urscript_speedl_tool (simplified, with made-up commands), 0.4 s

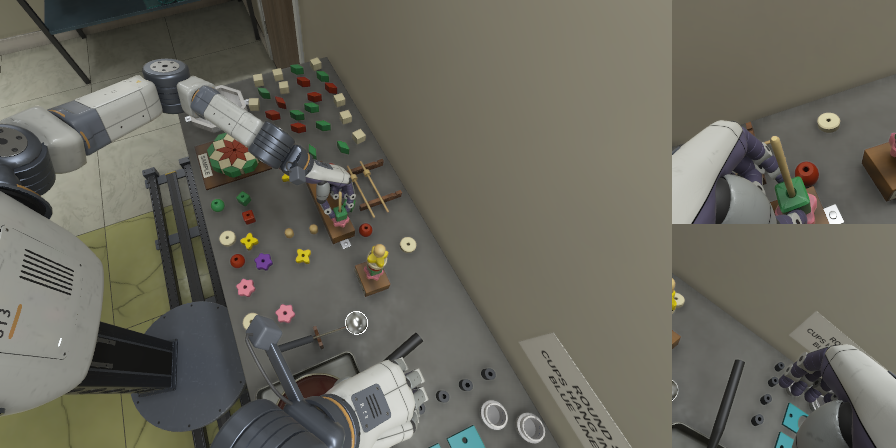R 39 495 2, 0 100 0, 93 0 37, 70, tips 15 5 124, 21 89 126, 4 90 126, -12 90 121, -28 92 108. L 3 673 376, 16 90 -40, -92 -1 -39, 13, tips 15 -27 124, 15 -64 125, 7 -45 63, -10 -43 56, -22 -42 51. Camera 773, -1 89 45, 100 1 0

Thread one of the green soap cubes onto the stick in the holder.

right: speedl(in_tool([0.000, 0.000, 0.000, 0.00, 0.00, 0.00]), a=5)
right: rq_move(69)
right: set_thumb([0.000, 0.000, 0.000])
right: set_index([0.000, 0.000, 0.000])
right: set_middle([0.000, 0.000, 0.000])
right: set_ring([0.000, 0.000, 0.000])
right: set_little([0.000, 0.000, 0.000])
left: speedl(in_tool([-0.002, -0.001, 0.006, 0.00, 0.00, 0.00]), a=5)
left: rq_move(255)
left: set_thumb([0.000, 0.007, 0.002])
left: set_index([-0.002, -0.007, 0.004])
left: set_middle([0.000, 0.000, 0.000])
left: set_ring([0.000, 0.000, 0.000])
left: set_little([0.000, 0.000, 0.000])
